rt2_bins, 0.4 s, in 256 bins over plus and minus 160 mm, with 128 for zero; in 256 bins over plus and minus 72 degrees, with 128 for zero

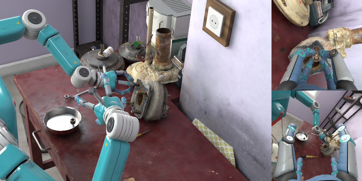R 372 -269 377, 16 94 -29, 96 -23 -19, 126, tips 0 -73 123, 72 0 123, 0 72 123, -72 0 123. L 664 58 127, 93 -23 -30, 37 47 80, 17, tips 0 15 123, 15 0 123, 0 -16 123, -15 0 123. Camera -99 -1242 1227, 41 68 -60, 87 -49 5

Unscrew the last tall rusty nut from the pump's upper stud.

0 128 128 128 128 128 128 0 128 128 128 128 128 128 128 128 128 128 128 128 128 129 127 51 155 145 250 128 129 128 129 128 128 128 128 128 127 128 128
